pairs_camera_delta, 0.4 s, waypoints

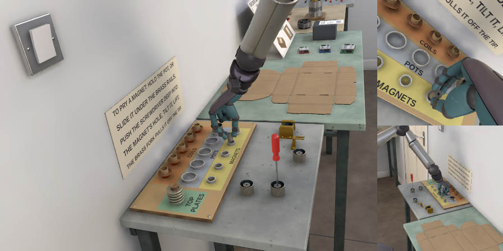R 116 23 1083, 30 88 37, -89 11 45, 10, tips 15 34 124, 24 58 125, 6 59 125, -10 41 62, -21 40 56. Base. Camera 554, -15 -88 -44

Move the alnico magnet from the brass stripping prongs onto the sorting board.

position x=+0 y=+4 z=+2 rotation rx=-2.2 ry=+3.0 rz=-5.3 grip=-10 thumb thumb_x=+1 thumb_y=+7 thumb_z=-1 index index_x=-1 index_y=-4 index_z=-1 middle middle_x=+0 middle_y=-2 middle_z=-1 ring ring_x=+0 ring_y=+1 ring_z=-3 little little_x=+0 little_y=+0 little_z=-1 | base forward=+0 left=+0 turn_left=+0.0
